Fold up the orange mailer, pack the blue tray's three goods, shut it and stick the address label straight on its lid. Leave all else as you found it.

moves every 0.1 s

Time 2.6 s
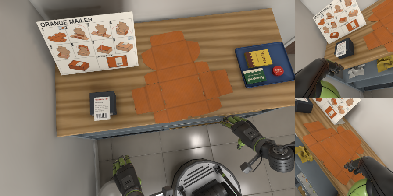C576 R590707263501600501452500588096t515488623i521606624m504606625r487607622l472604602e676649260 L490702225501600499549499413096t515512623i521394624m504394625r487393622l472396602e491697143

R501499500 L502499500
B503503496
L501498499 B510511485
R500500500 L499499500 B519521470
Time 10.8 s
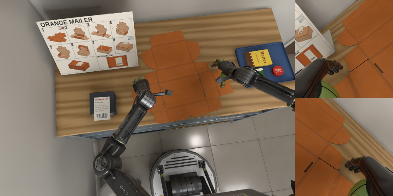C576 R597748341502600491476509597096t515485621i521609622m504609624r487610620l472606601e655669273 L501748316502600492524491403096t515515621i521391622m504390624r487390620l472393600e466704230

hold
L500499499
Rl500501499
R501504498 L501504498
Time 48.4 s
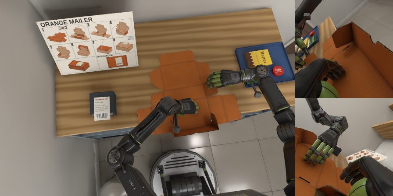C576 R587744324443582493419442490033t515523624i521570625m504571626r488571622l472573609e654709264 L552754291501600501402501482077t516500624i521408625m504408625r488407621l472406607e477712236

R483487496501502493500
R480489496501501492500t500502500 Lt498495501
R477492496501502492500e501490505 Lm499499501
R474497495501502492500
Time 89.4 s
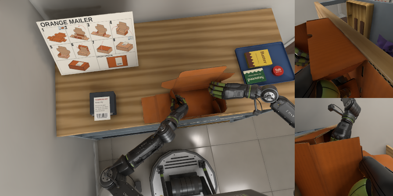C576 R588734319461571558409478465055t512509624i521579625m504580625r487580622l472581609e681702250 L539749307479548585402489482000t516460624i521448626m505450625r489453620l473452609e469724214

R496522491502511486500t502503500r500496500l500496500 L500502500500500500500
R498523490499510487500t504512500i500496500m500498500r500495500l500495500 L500500501493500499500
R498522490496509488500 L500498502486500498500
R500520491494508488500r500498500 L500496502483500498500
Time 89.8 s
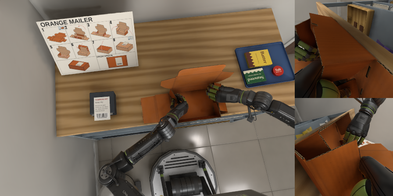C576 R589740318486577562402498481054t500508623i521576625m504578625r487575622l472577609e682696253 L539748307480560577402489483000t516460624i521447626m505450624r489454620l473452609e468720218

R501520492492507488500t513512501 L500496501483500497500
R501524493490507489500 L501498499489501498500m500504498r500504497
R500527494489506490500 L503500498
R498522494488505491500
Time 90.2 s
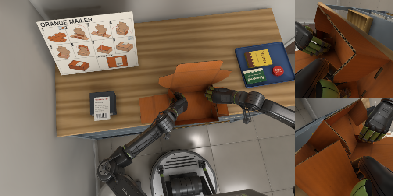C576 R592749316507585552401514490060t506502623i521576625m504578625r488574622l472577609e677696257 L538748308480569569402488483000t516461624i521447626m504451624r488455619l473452609e467715223

R495513494489503493500 L504501497499501499500
R496505497493502496500
Rt504511500i500498500m500498500r500498500l499498500
R503501499t503509500i500497500m500497500r500497500l499497500
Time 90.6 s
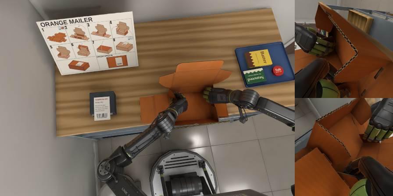C576 R590751315512588545402518491044t513517624i521575625m504576625r488573622l473575609e672696261 L538747307481570569402489484000t516460624i521447626m504450624r488454619l473452609e467715223

Rt503510499i500496499m500496499r500497500
R503501500499499501500t503511498i500495499m500496499r500496500l499496500
R503500500499499503500t502511498i500495499m500496499
R504500500498497507500t502510499i500496500m500496500r500497500l499497500
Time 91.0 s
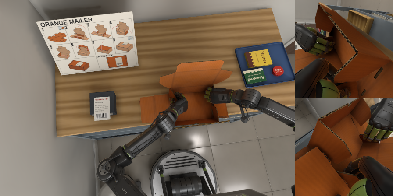C576 R592751315509589544402515489032t514524623i521570624m504571624r488569622l473571609e673696260 L538747307481570569402489484000t516460624i521447626m504450624r488454619l473452609e468715223

R504499500498494512500t502510499i500495500m500496500r500498500l499497500
R505500500497493515500t502511498i500494499m500497500r500497500l500497500
R505501501497493517500t502514497i500492498m500496499r500497500l500497500
R505502502497493516500t502515496i500490498m500495499r500497499l500497500
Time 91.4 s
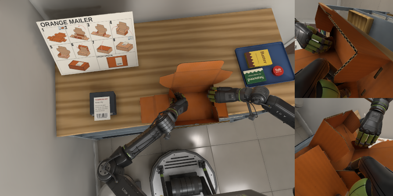C576 R592750315485590540402493479031t514525624i521571625m504570625r487568622l472568609e678699255 L538747307481570569402489484000t516460624i521447626m504450624r488454619l473452609e468715224

R504503502498494514500t502516496r500496499l500499500e503511492
R501504501500499503500t503517496i499489498m500494499
R499505500501504493500t503518496i499488497
R499504499500503493500t504517496i499487497m500493498r501496499
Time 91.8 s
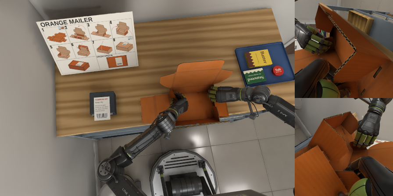C576 R592750315486590541402494479021t512532622i521568625m504567625r487566622l472568609e679698255 L539747307481570569402489484000t515460624i521447626m504450624r488454619l473452609e468715224

R501504500500501498500t505516495i500487497m500493498r500496499l500499500 Lm500503499
Rt505515495i500487497l500499500
Rt505516495i499486496m500493498r500497499
Rt506515495i499486496m500493498r500497499l500499500
Rt506516495i499485496l500499500
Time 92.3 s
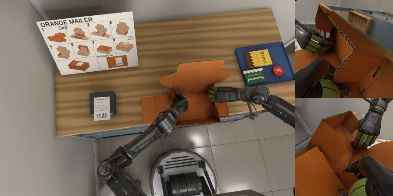C576 R592750315486590541402495480014t511537621i521566625m504565625r487564621l473567609e678698255 L539747307481570569402489484000t515460624i521447626m504450625r488453619l473452609e468715224

Rt506516494m500492498
Rt506509497i499490497m500496498r501500500l500501500
Rt505495502i500499499m500502500r500505500l500505500
Rt504483504i500506500m500507500r500507500l500507500
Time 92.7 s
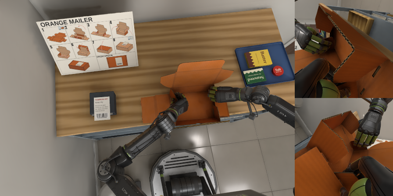C576 R592750315486590541402494480010t511541620i521566625m504565625r488565621l473568609e678698255 L539747307481570569402490484000t515460624i521447626m504450625r488453619l473452609e468715224

Rt505480505i500506501m500507501r500507500l500506500
Rt504481503i500505500
Rt504487502
Ri500500499
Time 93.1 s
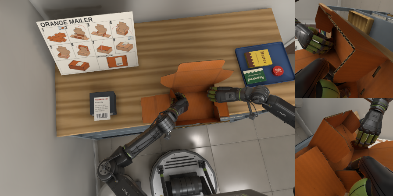C576 R592751315486590541402494480038t515519624i521572625m504572626r488572621l473574609e678698255 L539747307481570569402490484000t515460624i521447626m504450625r488453619l473452609e468715224

Ri500499500
hold
R500501498500501499500t502500500i500501501m500499500 Lt500462478r502506497
R496501492502505494500t501502499m500500499l500501500
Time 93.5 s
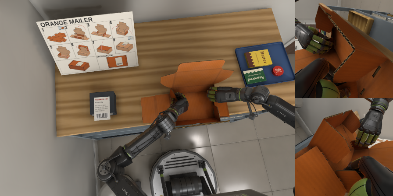C576 R592751315487590541402495480041t515516625i521572625m504571626r488572621l473574609e678698255 L539747307481570569402490484000t515460624i521447626m504450625r488453619l473452609e468715224

R491501485505510490500t501503500m500501500r500502500l500502500
R487500482507512489500t500504500i500501500m500503500l500502500
R487500484506512490500t501503500i500499500m500501500r500501500l500501500
R492500491499509491500t501504500
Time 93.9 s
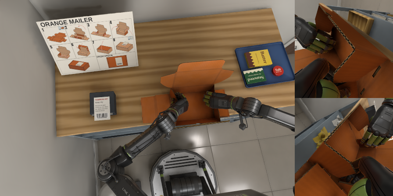C576 R589751309508587549401512496040t514518625i521573626m504573625r488574621l473576609e676697258 L539747307481570569402489484000t515460624i521447626m504450625r489453619l473452609e468715224

R497502497493505493500t501508500i500494500m500495500r500495500l500495500
R500502499494502496500
R501501499t501512499i500493499m500490500r500491500l500490500
R502500499t501508500i500493500m500495500r500496500l500495500
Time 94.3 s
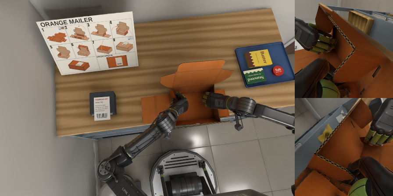C576 R588752308517589543402519500028t514524625i521567626m504567625r488568621l473569609e672696261 L539747307481570569402490484000t515460624i521447626m504450625r489453619l473452609e468715224

R502500500t501507500m500495500r500495500l500495500
R502500500500499501500t502507499i500495500m500495500r500495500l500495500
R502500500500499503500t502509499i500493500m500495500
R503500500500497508500i500498500m500494500r500495500l500495500
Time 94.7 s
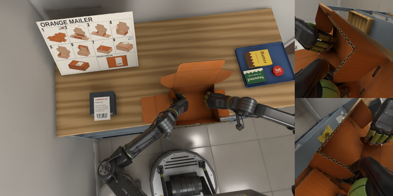C576 R589752308515589543401517499019t514528625i521561626m504561626r488561621l473562609e673696260 L539747307481570569402490484000t515460624i521447626m504450625r489453619l473452609e468715224

R504500500499494513500t501509499i500499499m500500499r500495500l500495500e516499488
R506500500499492516500t501510499r500495500l500495500
R506501501499492517500t502511499r500499500l500495500
R506502502499493516500t503511499r500500499l500499500
